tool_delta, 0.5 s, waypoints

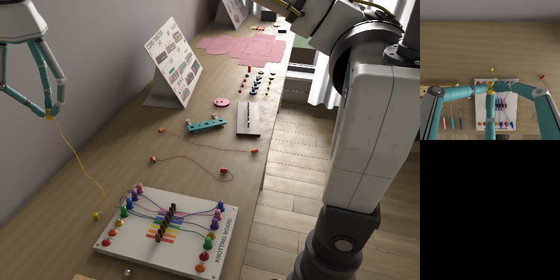R -317 319 534, 0 100 0, 72 0 69, 8, tips 0 -10 198, 9 6 198, -9 5 198. Base. Camera 645, 0 59 81, 100 -1 0

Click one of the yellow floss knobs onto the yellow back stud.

R514475621500500500496t500513495i481489492m518489491 B500500500
